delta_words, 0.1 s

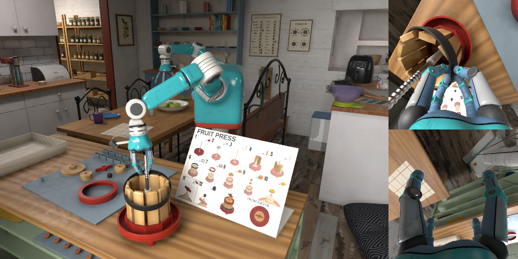R -190 315 1956, 0 100 0, -17 0 -99, 126, tips 0 -73 123, 72 0 123, 0 72 123, -72 0 123. L -178 448 909, 8 98 -17, -90 15 41, 8, tips 0 10 124, 11 0 123, 0 -12 124, -12 0 124. Base. Camera 632, 0 31 95, 100 0 0

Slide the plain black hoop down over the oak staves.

R up 1 near 1 tipaway 0 L right 4 down 1 near 8 tipnear 1 open 7t500507499i507500499m500493499r495500499 B500500500
